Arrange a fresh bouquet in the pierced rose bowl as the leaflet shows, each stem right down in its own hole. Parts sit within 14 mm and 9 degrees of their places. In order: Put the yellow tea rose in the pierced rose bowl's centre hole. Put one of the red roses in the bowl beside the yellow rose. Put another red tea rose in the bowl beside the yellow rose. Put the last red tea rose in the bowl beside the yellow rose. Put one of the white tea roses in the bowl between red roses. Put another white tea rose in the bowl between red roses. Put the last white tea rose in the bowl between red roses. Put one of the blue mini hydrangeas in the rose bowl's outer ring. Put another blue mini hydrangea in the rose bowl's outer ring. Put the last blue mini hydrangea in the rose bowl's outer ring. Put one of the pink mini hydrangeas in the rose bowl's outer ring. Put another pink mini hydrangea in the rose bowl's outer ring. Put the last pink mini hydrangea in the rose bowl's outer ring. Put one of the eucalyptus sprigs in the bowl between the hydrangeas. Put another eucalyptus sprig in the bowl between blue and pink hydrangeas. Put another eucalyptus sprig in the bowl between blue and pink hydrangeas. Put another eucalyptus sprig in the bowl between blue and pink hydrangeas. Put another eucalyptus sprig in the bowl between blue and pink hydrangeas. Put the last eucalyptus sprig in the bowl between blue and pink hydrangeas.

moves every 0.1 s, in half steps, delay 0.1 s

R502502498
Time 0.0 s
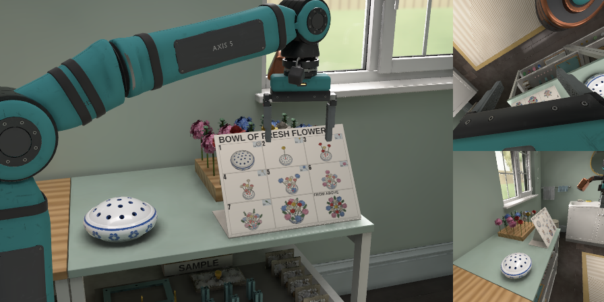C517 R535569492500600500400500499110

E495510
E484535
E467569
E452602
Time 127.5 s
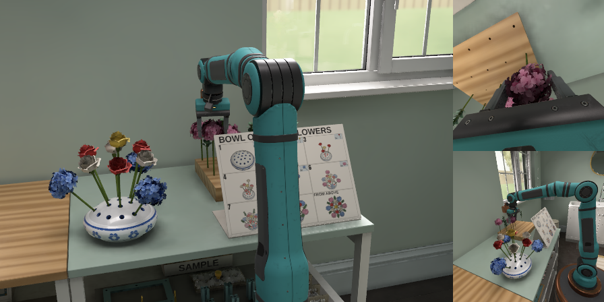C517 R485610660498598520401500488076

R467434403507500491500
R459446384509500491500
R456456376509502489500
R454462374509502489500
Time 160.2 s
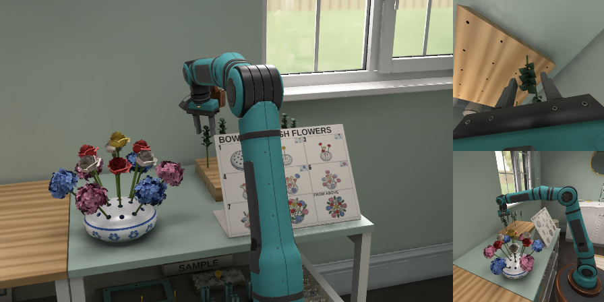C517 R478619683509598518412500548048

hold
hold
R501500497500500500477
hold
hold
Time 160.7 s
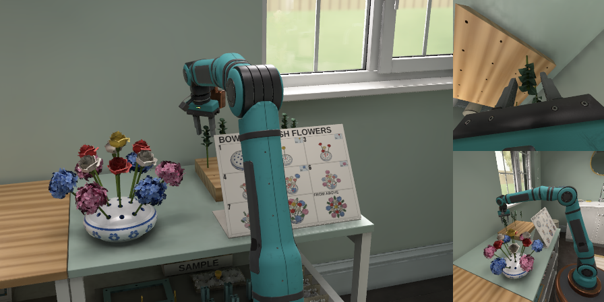C517 R478619683510598518412500548029

hold
R502490499
R502474499
R502454499
R503438496
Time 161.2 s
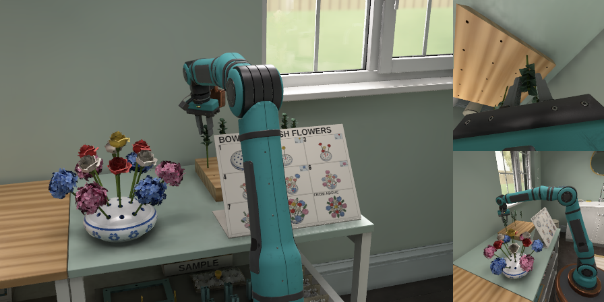C517 R478617683510598518412500548029

R501426493
R497418486
R487416468501498497500
R475418443500496496500
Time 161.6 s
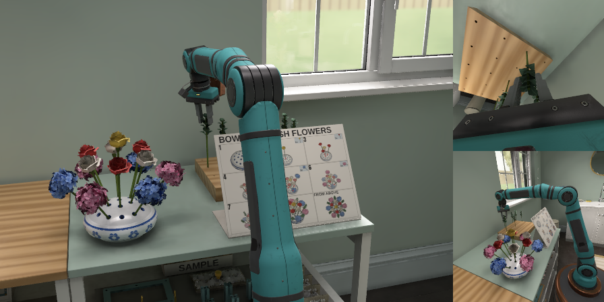C517 R478604682510598518412500548029

R464422417501492493500
R457428398502492490500
R453438389502492490500
R451444386502492490500
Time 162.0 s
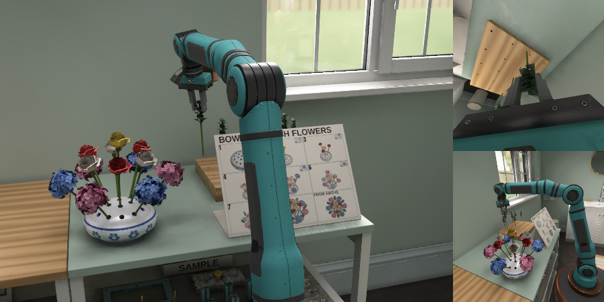C517 R472591668513597519411504544029

R452448385500490491500
R451448384499490489500
R450450382499490489500
R450450382500490489500
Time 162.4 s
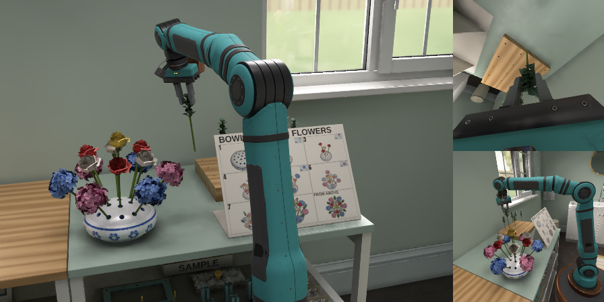C517 R463582649518596521409509539029

R450450382502490490500
R450450382503490490500
R450452382503492490500
R449452382501492491500
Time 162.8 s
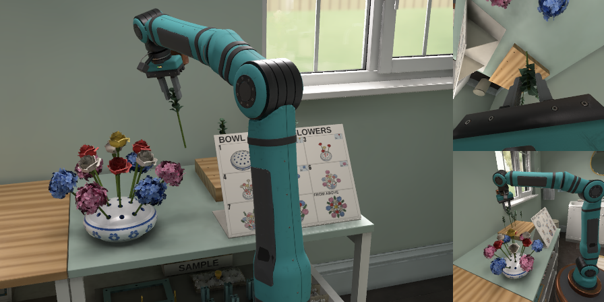C517 R454573629523594524407514534029

R451452382501490491500
R450452382501490491500
R450452382501490491500
R448452382502490493500
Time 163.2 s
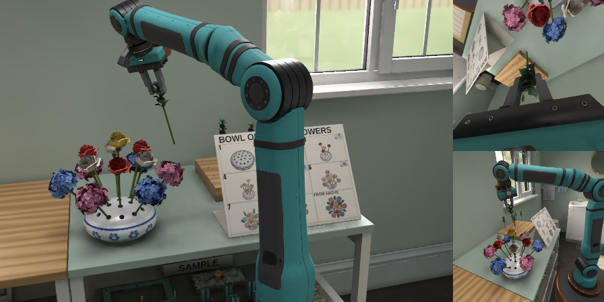C517 R446565609527593526406519529029

R445456383502488493500
R439460384503488495500
R435466385503488495500
R430470386503488497500
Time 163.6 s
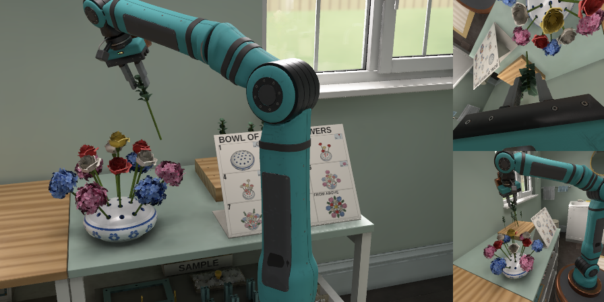C517 R436557590529591530405522523029

R426478386503488497500
R422488386504488499500
R416500389502488500500
R411508393502486502500
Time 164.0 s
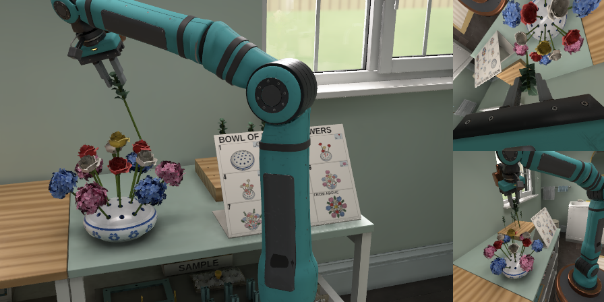C517 R423553571528589535404523517029

R409520398502488502500
R410534402502488500500
R415550406501490496500
R419566413501490492500
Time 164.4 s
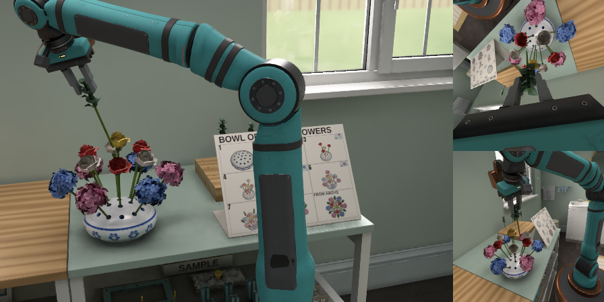C517 R410555555526589539403523511029

R422582427505492489500
R421596449509492489500
R426606474513490487500
R433614495515490485500
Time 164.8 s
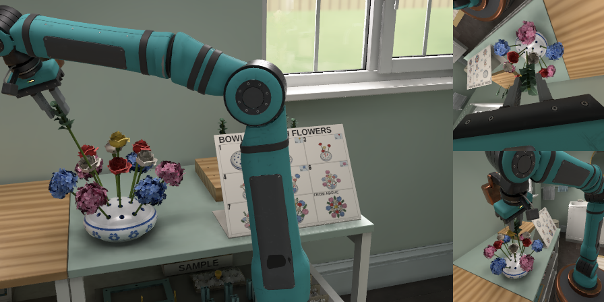C517 R394570542529585544405529507029

R450620509515490485500
R471624518515492483500
R489620523513494485500
R503606524511496487500
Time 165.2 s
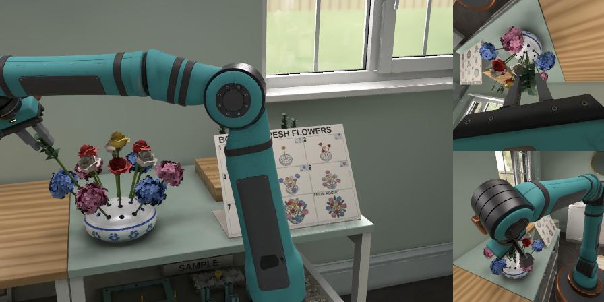C517 R386590544534578553408538504029

R511582521508498492500
R515558517
R515534511
R508516506
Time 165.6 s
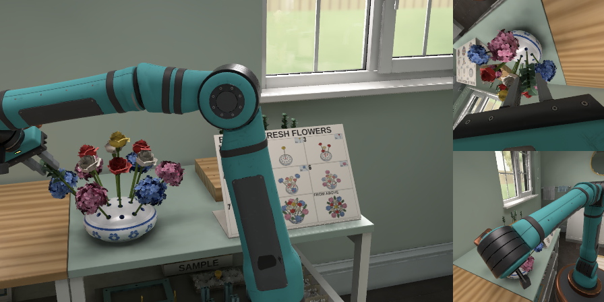C517 R387604548538573557410542505029

R504506500
hold
hold
hold
R508512504
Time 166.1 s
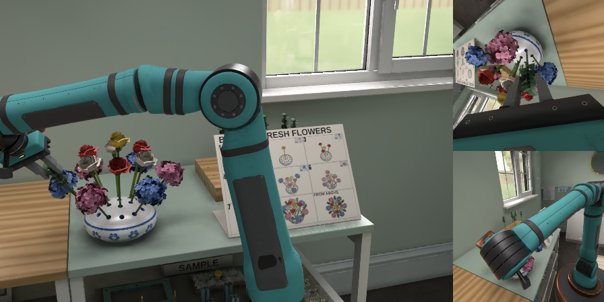C517 R388605549537573557410542505029

R515524509
R519532515
R519534515
R521538519
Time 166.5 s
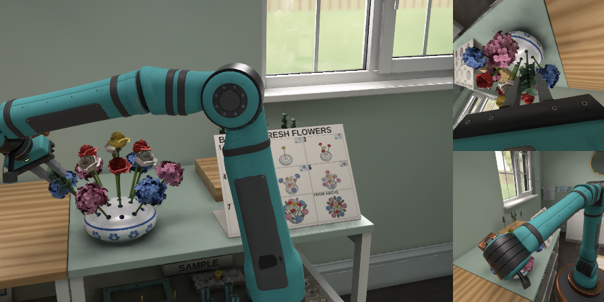C517 R390610551537573557410542505029

R525544521
R523544521
R519536515500500500500
R513524509
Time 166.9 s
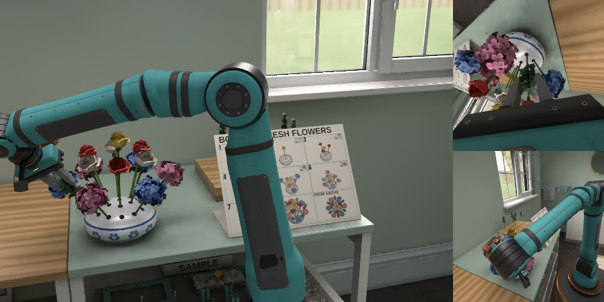C517 R394617555538573557410542505029

R510516505
hold
hold
R502502498
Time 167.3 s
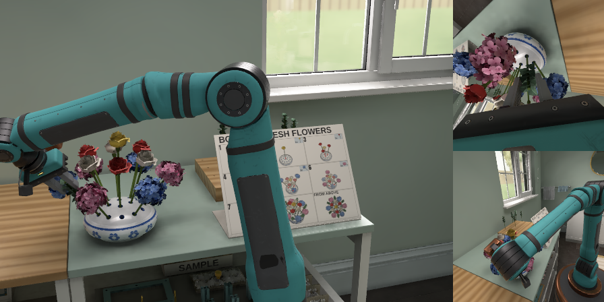C517 R395619556538573557410543505029

hold
hold
R502502498500500500514
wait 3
R498492494
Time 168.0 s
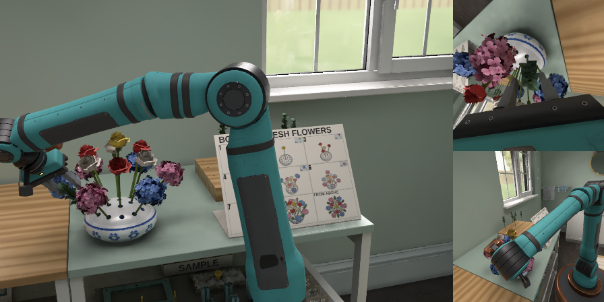C517 R395619556538573557410543505043

R491480486
R483460481
R477440477500498500500
R477422489498494500500
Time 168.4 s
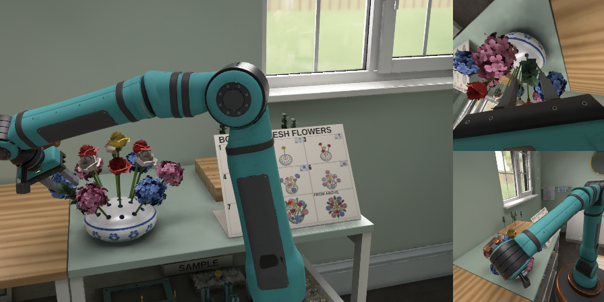C517 R393615554538573557410543505043

R487408511496490500500
R500406540494488502500
R515410568494484502500
R528424588492482502500
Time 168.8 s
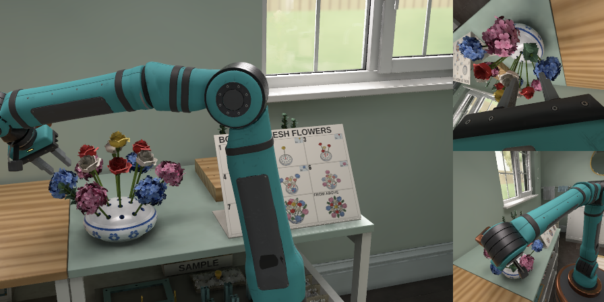C517 R391602555535575557409543500043

R541440603492480502500
R549454609492480503500
R557466612491478505500
R563476614491478505500
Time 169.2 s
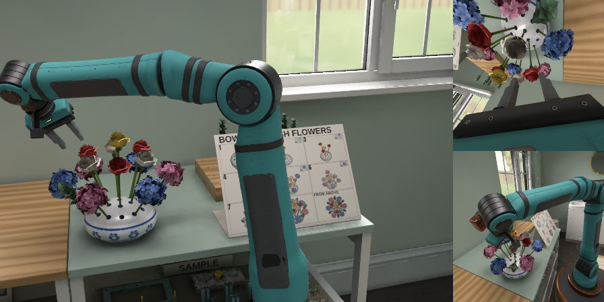C517 R396590572528578556410541487043

R570484612493478507500
R575490608492480507500
R578496607492480506500
R580500605490480505500
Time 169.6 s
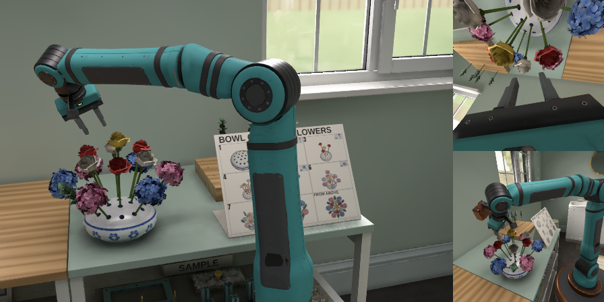C517 R409586594517583554411536472043

R581506605492480506500
R583506603492482505500
R584508601491482505500
R582512602491482505500
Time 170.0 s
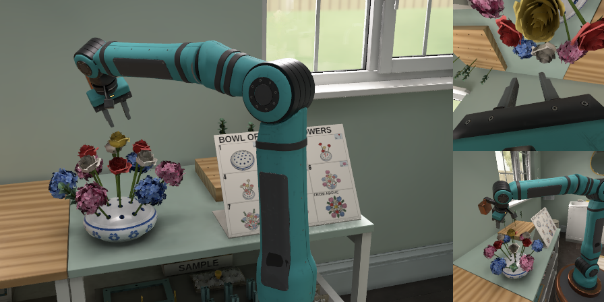C517 R422587612509586550414532460043

R582512602491480505500
R583512601491480504500
R586512601491480504500
R584512600492482505500
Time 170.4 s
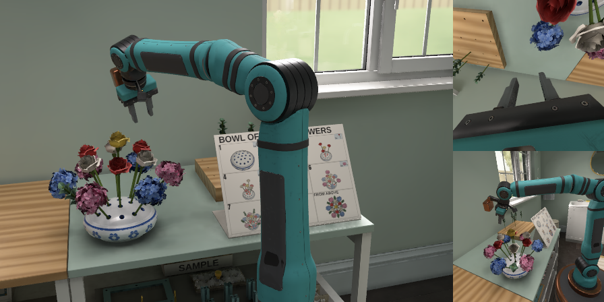C517 R436589630501589545419527448043

R584510602492482505500
R583510602491482506500
R584510602491482506500
R583512601491482505500
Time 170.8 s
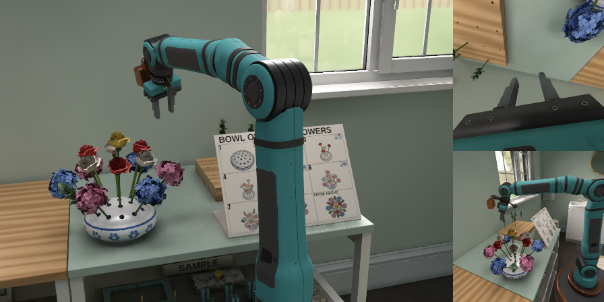C517 R450591648493592539424521438043

R584510599492482504500
R583512600492480503500
R584512601490480505500
R585512602490482504500
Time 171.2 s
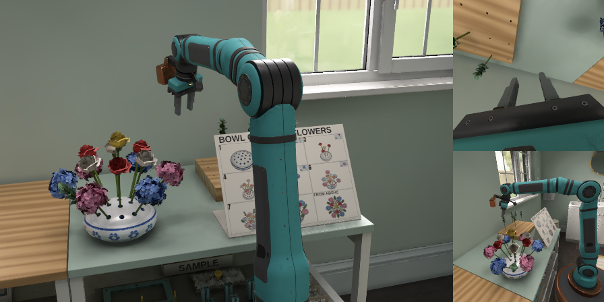C517 R462592663487593534430516430043

R584512602490482504500
R583512600491482505500
R584514600491480505500
R582516601491482505500
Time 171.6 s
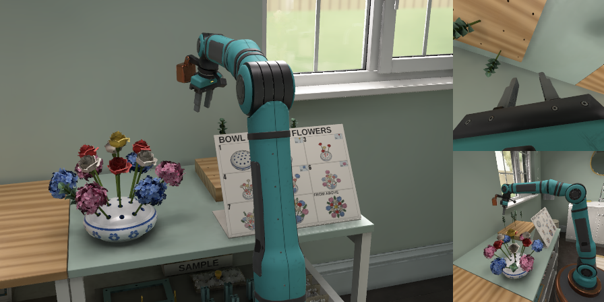C517 R477594681481595526438509422043

R580522600491482504500
R571530594491484504500
R560540583492484503500
R542542563495488503500
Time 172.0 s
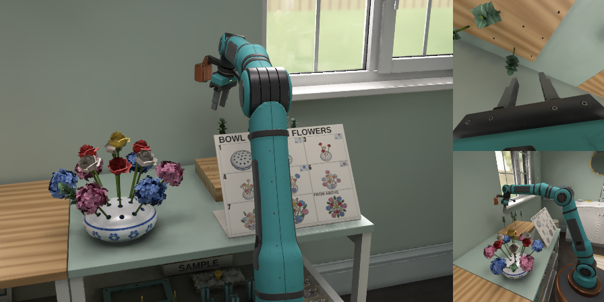C517 R492599701475595517448502415043

R524540541
R509528520498496501500
R501516506
hold
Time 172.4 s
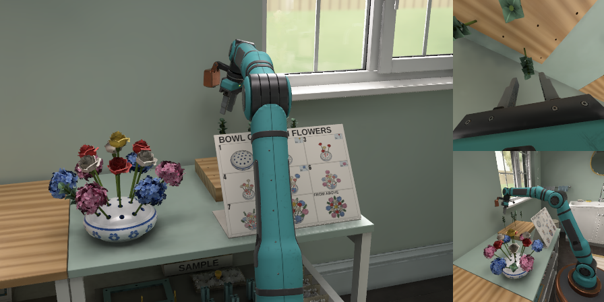C517 R496604708474595514452500412043

hold
hold
R496516500502500499505
R490532503
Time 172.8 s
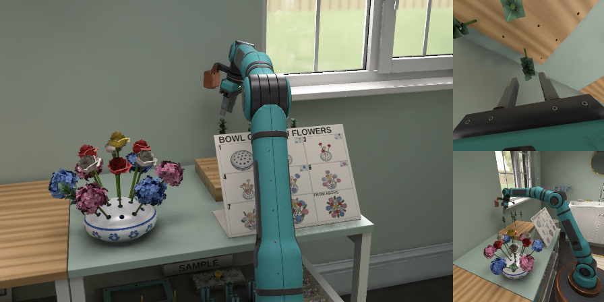C517 R496605708474596514452499412043

R483554507
R481566508
R483562507
R488546504
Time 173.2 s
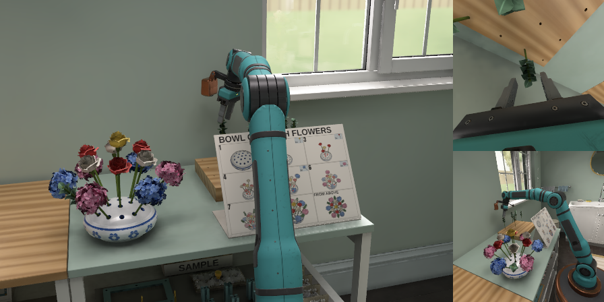C517 R493616710474596514452500412048

R494524501
hold
hold
hold
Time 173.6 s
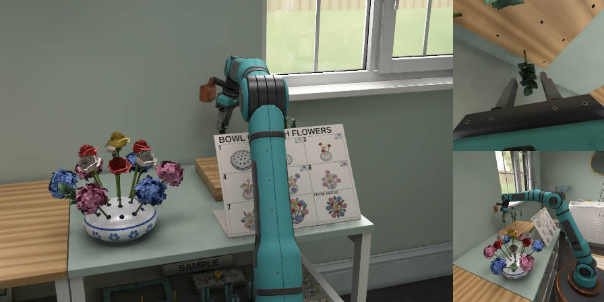C517 R492619711474596514452500412048

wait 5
R501498497500500500477
hold
hold
hold
R501492497
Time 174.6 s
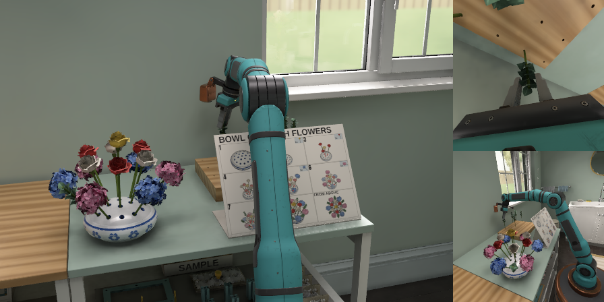C517 R492618711474596514452500412029

R501474497
R501454497
R501436497
R497428495
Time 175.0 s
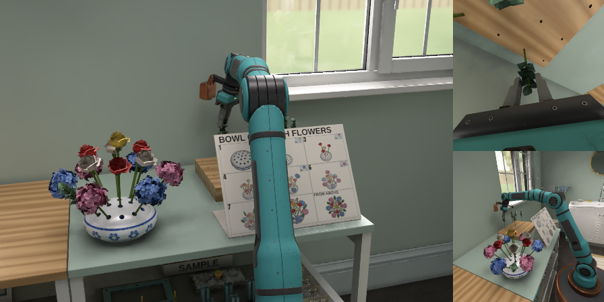C517 R492614710474596514452500412029

R490424490500502500500
R473432476499502498500
R448444460500504496500
R425464443499504494500
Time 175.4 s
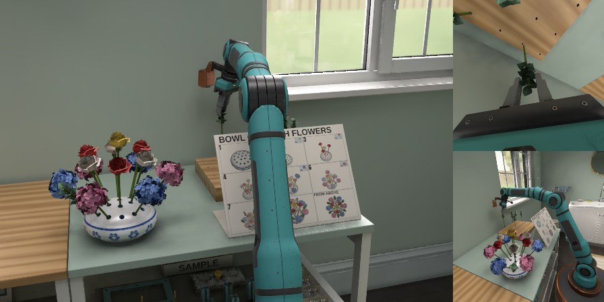C517 R490603709475596514452500412029

R405478427500506491500
R396490421498508492500
R391498415499508491500
R390502417498508492500
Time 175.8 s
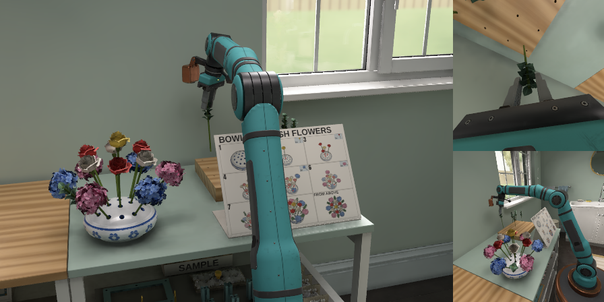C517 R476598699480597514449502414029

R390506417499506491500
R391506417497506492500
R392508417499506491500
R392506415500508493500
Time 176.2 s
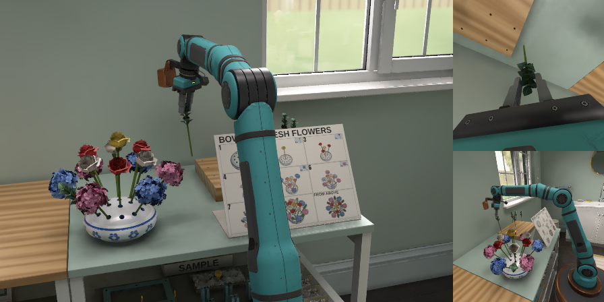C517 R454599683486598514445505417029

R390506415500508493500
R391506415498508494500
R391508418497506492500
R392508418497506492500
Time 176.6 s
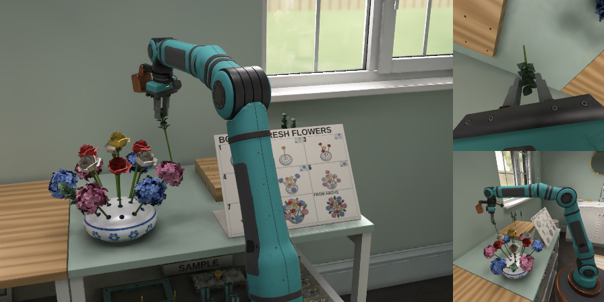C517 R435600669492599515441507419029

R391506416498506491500
R391506414498508491500
R390506415498508491500
R391508415498508491500
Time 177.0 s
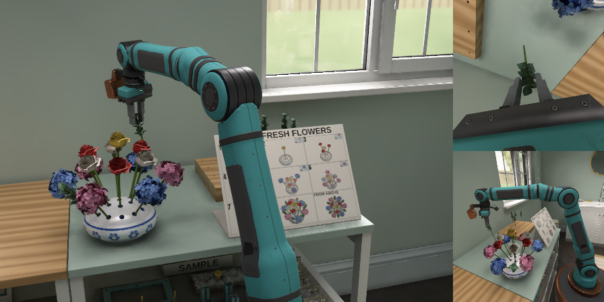C517 R416601655498599514439510422029

R393508417498506491500
R392508415498506491500
R393506415498506491500
R393506412498508491500
